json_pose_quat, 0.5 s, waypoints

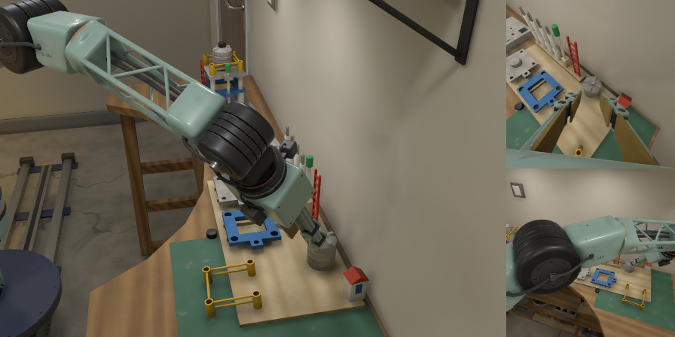R 904 -680 123, 43 34 -84, 59 -81 -3, 50. Camera 662 -1455 772, 16 84 -53, 98 -19 -1
{"arm": {"position": [0.904, -0.680, 0.123], "rotation": [0.100, -0.913, -0.294, -0.265], "gripper": 0.050}}

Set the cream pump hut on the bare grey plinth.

{"arm": {"position": [0.953, -0.753, 0.108], "rotation": [0.026, -0.922, -0.060, -0.383]}}
